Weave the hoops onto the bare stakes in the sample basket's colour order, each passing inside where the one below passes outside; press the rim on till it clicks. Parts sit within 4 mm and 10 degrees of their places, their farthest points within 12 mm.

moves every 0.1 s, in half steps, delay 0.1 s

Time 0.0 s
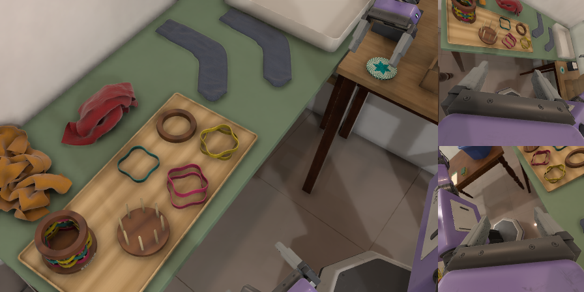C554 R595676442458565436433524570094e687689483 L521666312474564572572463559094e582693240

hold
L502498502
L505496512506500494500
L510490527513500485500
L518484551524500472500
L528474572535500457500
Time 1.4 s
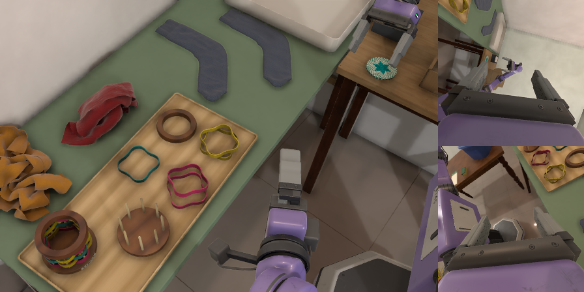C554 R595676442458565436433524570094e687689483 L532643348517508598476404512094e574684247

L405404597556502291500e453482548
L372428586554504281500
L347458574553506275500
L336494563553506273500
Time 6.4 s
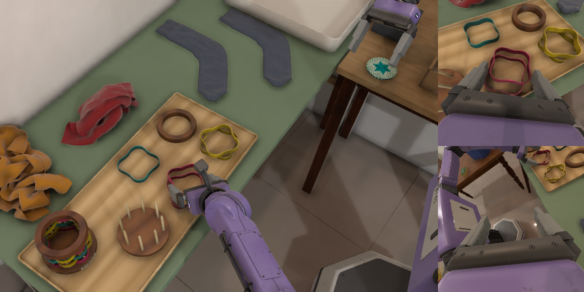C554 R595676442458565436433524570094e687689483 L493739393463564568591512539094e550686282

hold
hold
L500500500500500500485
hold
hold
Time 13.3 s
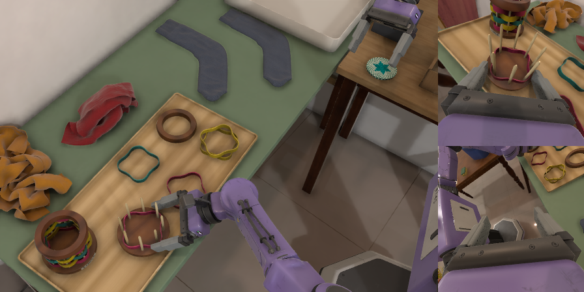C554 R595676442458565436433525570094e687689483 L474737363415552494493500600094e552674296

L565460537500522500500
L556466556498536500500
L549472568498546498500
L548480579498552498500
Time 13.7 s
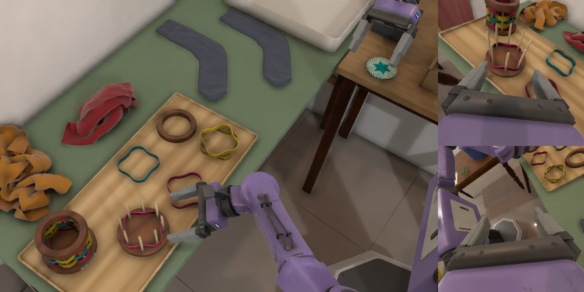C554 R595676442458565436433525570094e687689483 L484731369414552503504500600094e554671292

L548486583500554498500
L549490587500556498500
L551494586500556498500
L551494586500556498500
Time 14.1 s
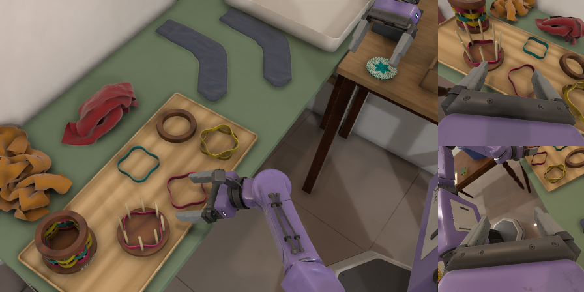C554 R595676442458565436433525570094e687689483 L492729381419553526532501595094e554672290

L551494584500556498500
L553494584500556498500
L553492584500556498500
L555492584500556498500
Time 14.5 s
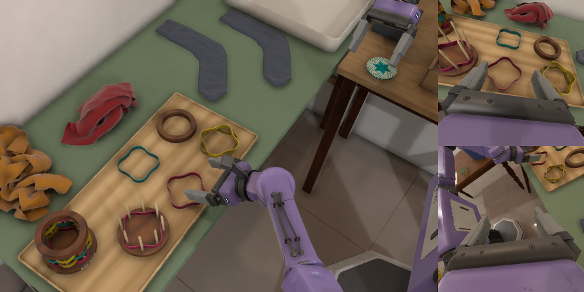C554 R595676442458565436433524570094e687689483 L500728394431554548558501582094e553673289

L554494582500556498500
L554494582500556498500
L554496580500556498500
L552504576500554498500
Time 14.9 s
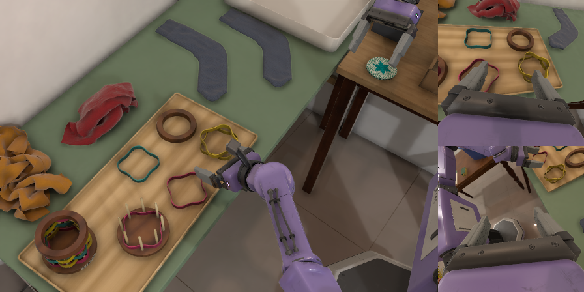C554 R595676442458565436433524570094e687689483 L508727407448555566579501562094e552674292

L545514567500548498500
L532516546502534500500
L518514527
hold
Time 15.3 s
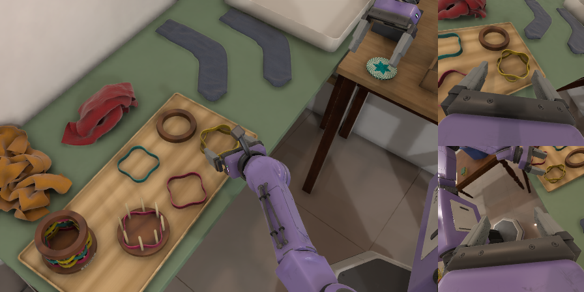C554 R595676442458565436433524570094e687689483 L515729416465555576591500542094e552675296

hold
L500502500
hold
hold
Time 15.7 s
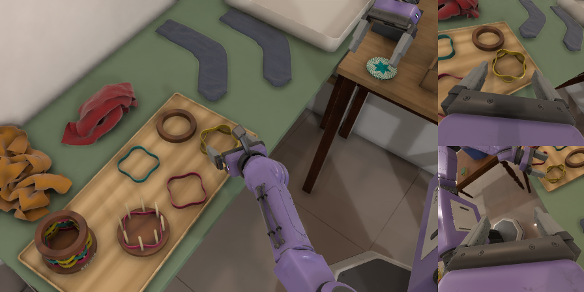C554 R595676442458565436433525570094e687689483 L515730417467555577592500540094e551675297

hold
L498508502
L496518506
L495532514
L491542519500498500500
L490544525
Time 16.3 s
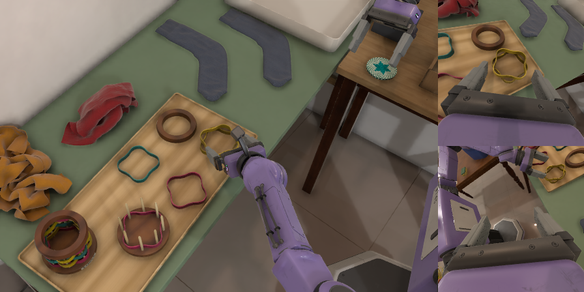C554 R595676442458565436433524570094e687689483 L514733418467555577592500540094e550677299

L486538527
L488528525
L492518521
L495510512
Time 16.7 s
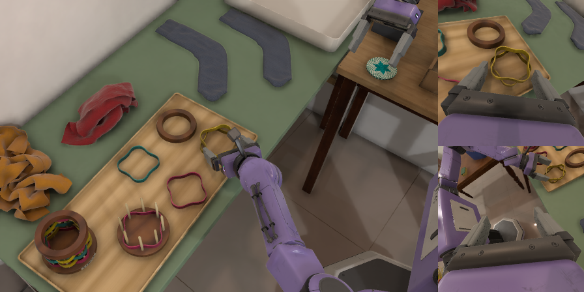C554 R595676442458565436433524570094e687689483 L513738422466555577591500540094e549681303

L497504508
hold
hold
hold
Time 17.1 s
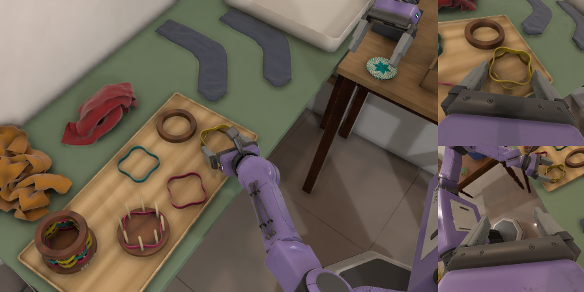C554 R595676442458565436433524570094e687689483 L512739424466555577591500541094e549682304

L500500498500500500485
hold
hold
hold
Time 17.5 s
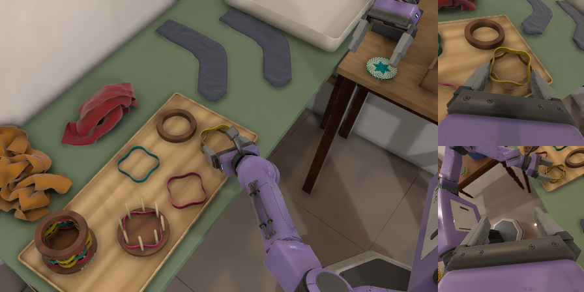C554 R595676442458565436433524570094e687689483 L512739423466555577591500541085e549682304

L500500500500500500493
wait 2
L500490500
L500476500
L500450500500496500500
L498424498498492500500
L491396489498486500500
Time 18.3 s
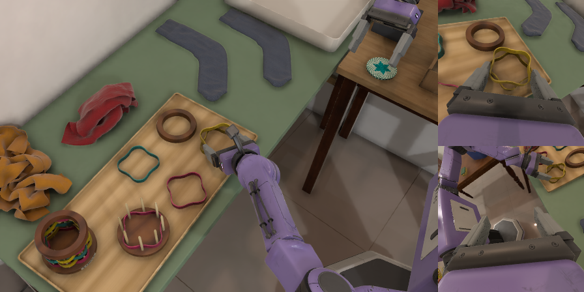C554 R595676442458565436433525570094e687689483 L512735423465555576591500541085e550678304

L480380473500480500500
L464388445500476500500
L445406416500476500500
L430436391500476500500
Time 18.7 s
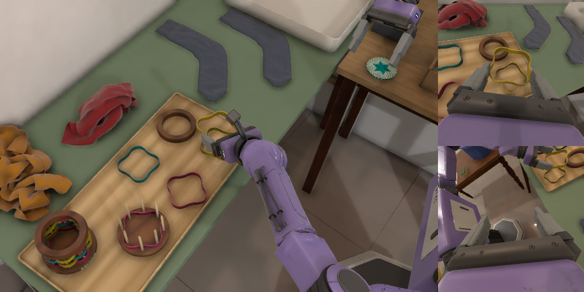C554 R595676442458565436433525570094e687689483 L509719419458555572587500550085e554669299

L420460378500476500500
L416478372500478500500
L416484370500478500500
L414486368500478500500
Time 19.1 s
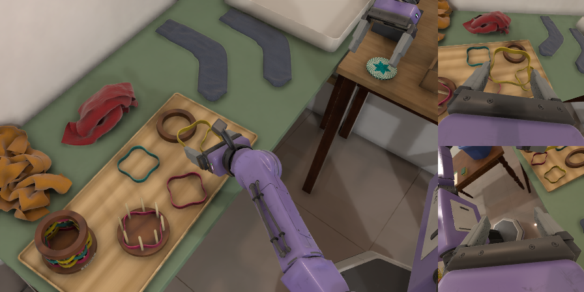C554 R595676442458565436433525570094e687689483 L497712401450555567580500560085e556669286

L416488368500478500500
L416486368500478500500
L416486370500478500500
L420490378500480500500
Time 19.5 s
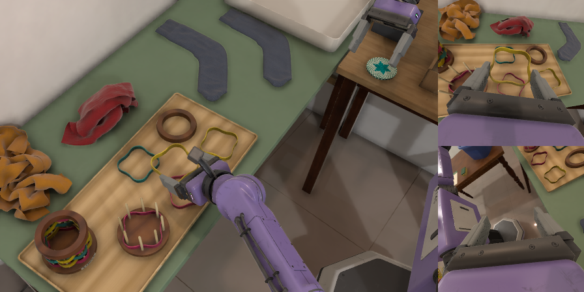C554 R595676442458565436433525570094e687689483 L484710381442555561573500569085e558672275

L427494389500482500500
L441508404498486500500
L452518421
L468520446
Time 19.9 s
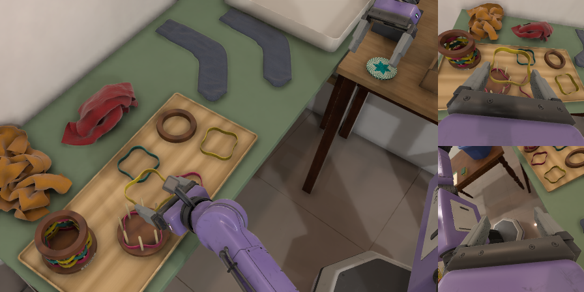C554 R595676442458565436433525570094e687689483 L473709365437555555566500575085e560675269

L480516469500498500500
hold
hold
hold
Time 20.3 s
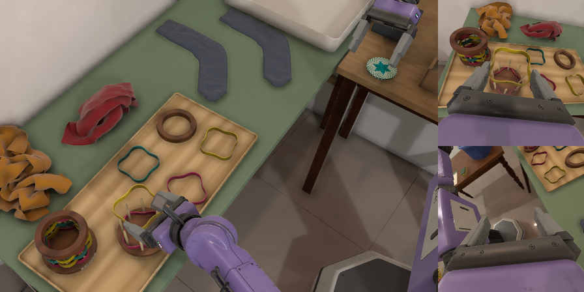C554 R595676442458565436433524570094e687689483 L469712360437555554565500576085e560677267

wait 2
L500510500
L500520500
L500536500500502500500
L500546500
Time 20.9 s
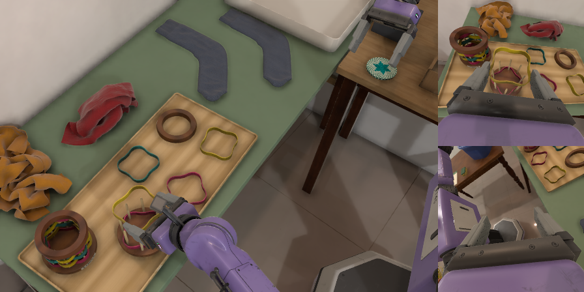C554 R595676442458565436433524570094e687689483 L469714360437555554565500576085e560677267

L500546500
L500542500
L500538498
L500536500
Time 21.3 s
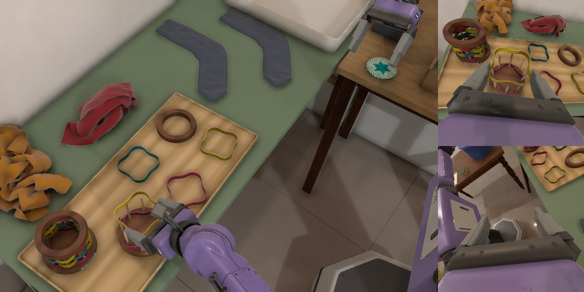C554 R595676442458565436433524570094e687689483 L469720360437555555566500575085e559679267

L500548498
L500560500
L500566500
L500562500
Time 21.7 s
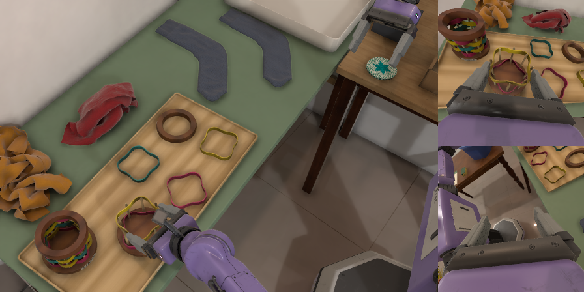C554 R595676442458565436433524570094e687689483 L469728360437555555566500575085e558682267

L502548500
L502534500
hold
L500510500500500500510
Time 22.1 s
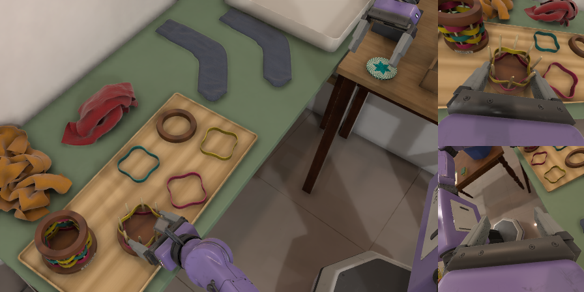C554 R595676442458565436433524570094e687689483 L469735360437555555566500575085e557684268

hold
L500502500
hold
hold
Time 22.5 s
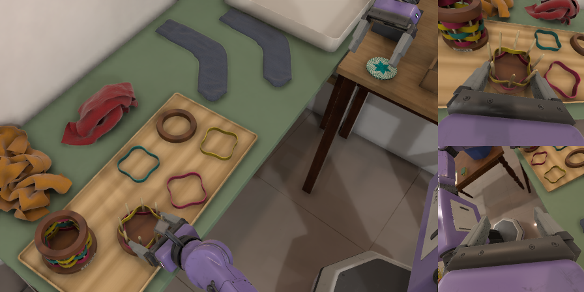C554 R595676442458565436433524570094e687689483 L469736360437555555566500575094e557684268

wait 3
L508496493
L515488487
L532474473
L544456467
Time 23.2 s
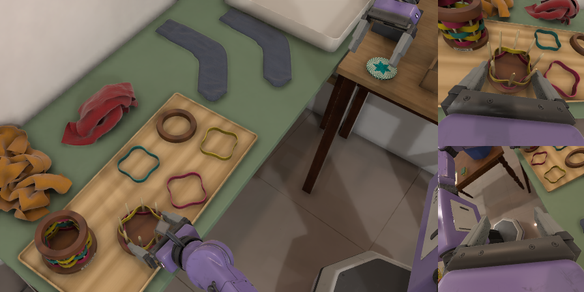C554 R595676442458565436433525570094e687689483 L470735359437555555566500575094e558684266

L543428483500498500500
L529406512500496500500
L508408558500494500500
L491426597500494500500
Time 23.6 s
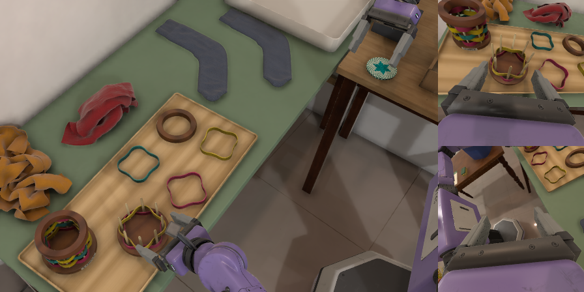C554 R595676442458565436433524570094e687689483 L476725356436555554565500576094e562680262

L478450626500492500500
L473470640500492500500
L471480647502492502500
L471488649502492502500
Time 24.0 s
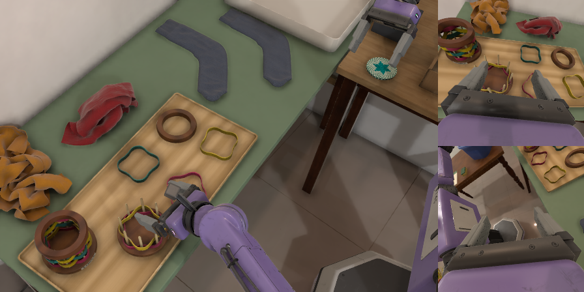C554 R595676442458565436433524570094e687689483 L473717374434555551562500579094e555674280

L471500647502492502500
L472518638
L478548610
L486574577502496502500
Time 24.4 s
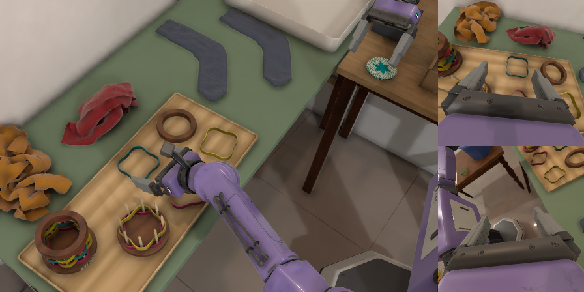C554 R595676442458565436433524570094e687689483 L469717396432554549559500581094e551675301

L491588543
L495586518
L498564506500500500500
L500538502
